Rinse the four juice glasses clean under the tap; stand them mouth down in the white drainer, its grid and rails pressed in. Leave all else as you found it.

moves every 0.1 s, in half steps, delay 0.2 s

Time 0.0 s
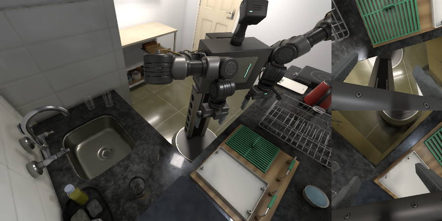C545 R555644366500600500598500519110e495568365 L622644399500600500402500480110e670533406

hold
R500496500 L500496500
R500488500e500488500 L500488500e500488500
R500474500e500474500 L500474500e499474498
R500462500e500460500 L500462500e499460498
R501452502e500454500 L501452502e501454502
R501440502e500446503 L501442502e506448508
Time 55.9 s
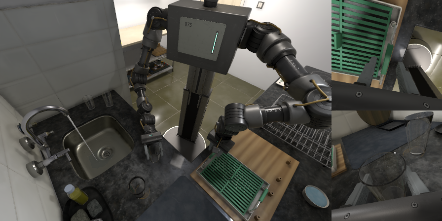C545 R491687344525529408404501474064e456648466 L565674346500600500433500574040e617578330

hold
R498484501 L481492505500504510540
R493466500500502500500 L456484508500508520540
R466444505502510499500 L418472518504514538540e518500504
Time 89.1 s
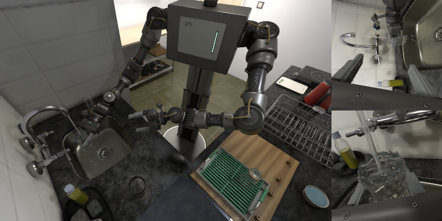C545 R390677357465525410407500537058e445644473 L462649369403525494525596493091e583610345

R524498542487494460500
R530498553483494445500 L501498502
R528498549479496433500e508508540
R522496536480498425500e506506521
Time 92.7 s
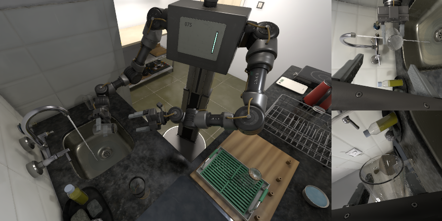C545 R423664365527513405518597519057e447646474 L462648369403525494525596493091e583611345

R581466494510494490500
R568476501
R556482505500498497500
R546486505
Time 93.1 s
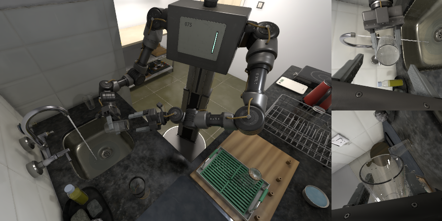C545 R444655362537521410522593531057e455649474 L462648369403525494525596493091e583611345

R535490503e528510501 L500500500500500500460
R521494501 L500500500500500500460
R510496500 L500500500500500500460
L500500500500500500460
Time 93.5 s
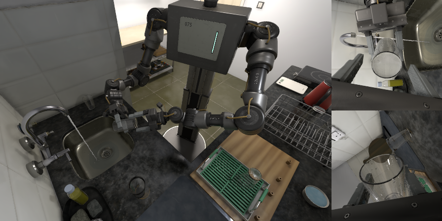C545 R452653363538521410522593531057e459651475 L462648369403525494525596493091e583610345

L500500500500500500460
L500498500500500500460
L501500502500500500490
L501500502500500500490
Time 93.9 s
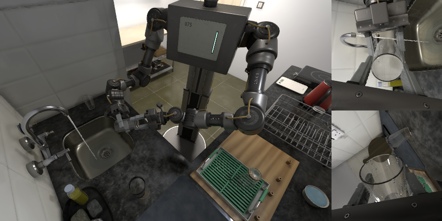C545 R453653363538521410522593531057e460651474 L462648369403525494525596493053e583610345

L501500502500500500490
hold
hold
hold
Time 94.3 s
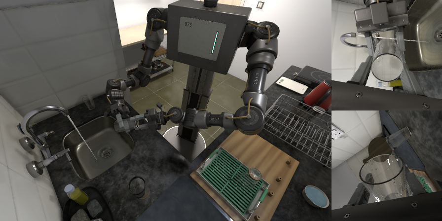C545 R453653363538521410522593531057e460651474 L462648369403525494525597493053e583611345

hold
hold
R500500500500500500530
hold
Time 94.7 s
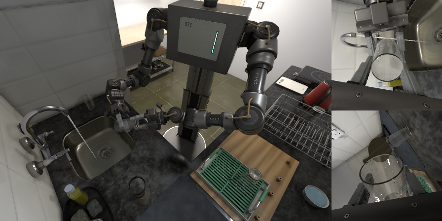C545 R453653363538521410522593531057e460651474 L462648369403525494525597493053e583611345

hold
hold
hold
hold
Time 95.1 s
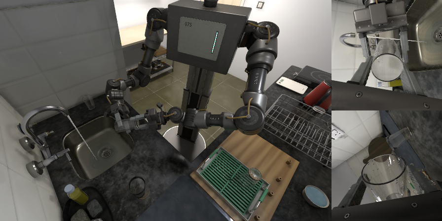C545 R453653363538521410522593530087e460651474 L462649369403525494526596493053e583611345

R500500503
R495496516
R487492533
R477486555
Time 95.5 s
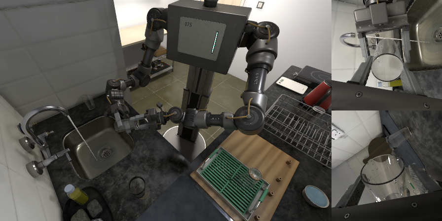C545 R453653363538521410522593531087e460651475 L462648369403525494525596493053e583611345

R466486574501502502517 L503500500
R448508580509510506500 L516502491502498496500
R430534573517518512500e490494566 L534504479503498490500
R413562561525526523500e497496555 L565504460504496482500
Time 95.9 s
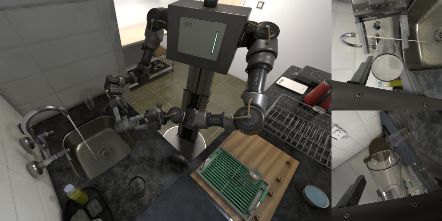C545 R449651372537521410522593531092e458651483 L462648369403525494525596493053e583611345

R403582554531532531500e504496548 L593508441506496475500
R398586558535536539500e510498546 L613512431508494471500
R395582567537534545500e516498543 L621512428509494468500
R396574582539532551500 L627512428509494466500
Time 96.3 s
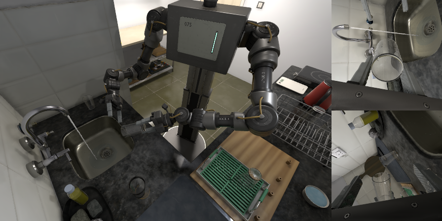C545 R430664387514542410514589544104e457649497 L476650360408538492539592497053e597601337

R398564591540528555500 L625510430509494463500e584410471
R402554600539522561500 L625512430509494463500e574412479
R406542604539518564500 L627512428509494463500e570416487
R413528610539512568500 L628512430508494464500e564424494
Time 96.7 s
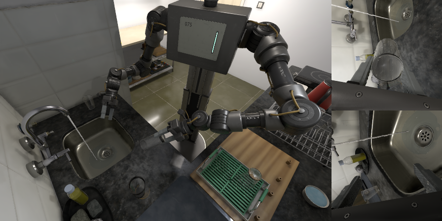C545 R412676401483561422499579562104e460649504 L497652348418556492556583503053e610589332

R417516616539508571500 L631512430506494462500
R423506624540504572500 L632512432508494461500
R429496627540500572500 L630510433508494461500
R436488624539496571500e544484557 L633510434507494460500e535444506
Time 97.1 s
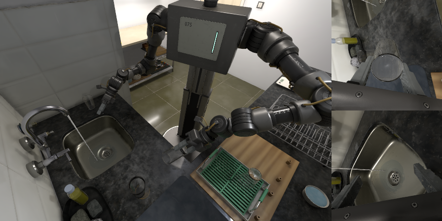C545 R392682425445562444471549582104e472648518 L525655333437577492577563510053e626571331

R446482614535492566500e534482552 L633510436507496460500
R461484588526494551500 L631510435508496458500
R475488559518496534500 L634510435507494457500
R488492527509498516500 L635508437506494458500
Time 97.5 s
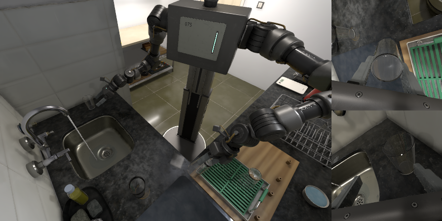C545 R382680445424546454455515588104e477645526 L548657321457590494589543515053e631563332

L635510440506496458500
L622522445506496462500
L603536454506498468500
L567546472503498478500
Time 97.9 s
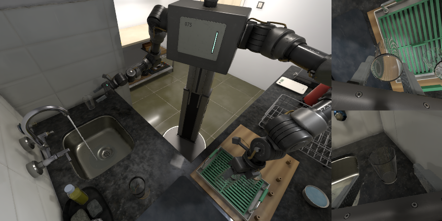C545 R378679453419538456452500588104e478643530 L574659309484599498597516520053e633558332

L529544488
L506528498
hold
hold
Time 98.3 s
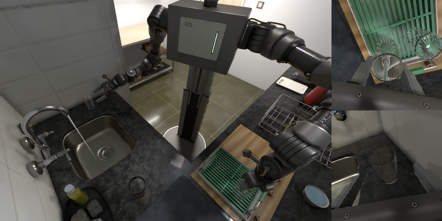C545 R379679453419539456452500588104e479643530 L588667303499600500598500521053e630561331

hold
hold
hold
hold
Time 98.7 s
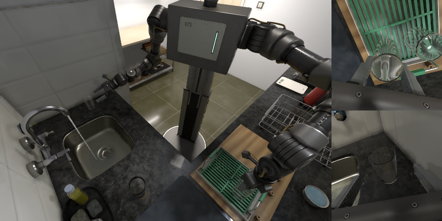C545 R379679453419539456452500588104e479643530 L589668303500600500598500521053e629562331

hold
hold
R488506494 L500506500
R476514485 L500516500
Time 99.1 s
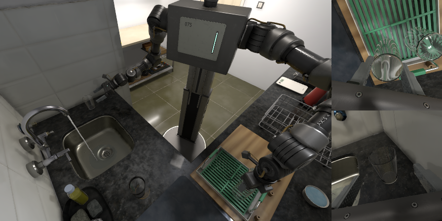C545 R379679453419539456452500588104e479643530 L588668303500600500598500521053e629562331

R461520475 L500524500
R453526471 L500526500
R449526469 L500524500
R449526469 L500520500500500500526
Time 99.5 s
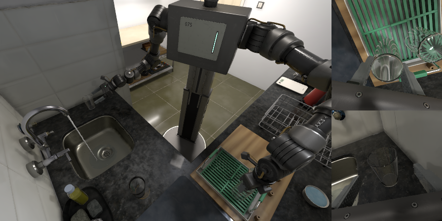C545 R374681451419538456452500588104e475645527 L589671303499600500598501521053e629564331

R458522474 L500518500
R470516477500498500460
R483508485500498500460
R492504496500500500460
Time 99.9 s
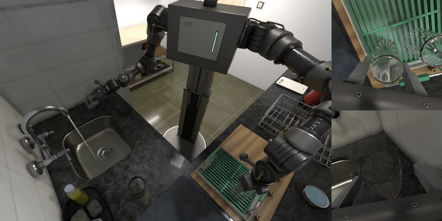C545 R364686445419538456452500588104e466646519 L588675303500600500598500521067e627567331

R498500501500500500460
R501500502500500500460
R500500500500500500460
R500500500500500500490
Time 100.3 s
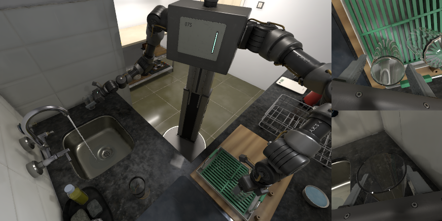C545 R362687443419538455452500587060e464647517 L588675303500600500598500521079e627567331

R500500500500500500490
R500500500500500500490
hold
hold
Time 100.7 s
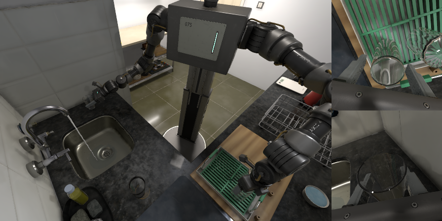C545 R362687443419538455452500587059e464646517 L588675302500600500598500521079e627567331

hold
hold
hold
hold
